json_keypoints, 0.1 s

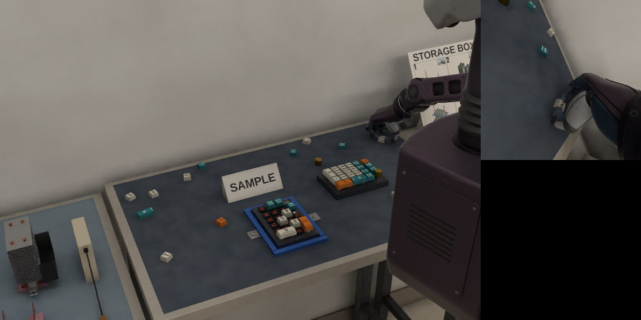R 575 -475 1, 7 -16 -98, 97 24 3, 7, tips 14 24 90, 15 51 92, 6 37 61, -8 34 55, -18 33 50. Base. Camera -265 585 758, 69 -50 -52, -60 -80 -4
{"arm": {"points": [566.7, -455.1, 119.1, 562.5, -478.0, 0.7, 588.3, -471.6, 1.5], "thumb": [13.9, 24.5, 90.3], "index": [15.0, 50.8, 91.6], "middle": [5.6, 36.5, 61.4], "ring": [-8.1, 33.7, 54.5], "little": [-18.0, 32.8, 49.7]}, "base": [0.0, 0.0, 0.000]}

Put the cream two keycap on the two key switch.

{"arm": {"points": [567.4, -455.0, 124.0, 566.5, -477.1, 5.6, 585.9, -472.2, 6.3], "thumb": [15.0, 26.9, 89.6], "index": [16.1, 47.6, 90.8], "middle": [5.6, 36.5, 58.4], "ring": [-8.2, 33.7, 52.4], "little": [-17.0, 32.8, 47.7]}, "base": [0.1, 0.1, 0.000]}
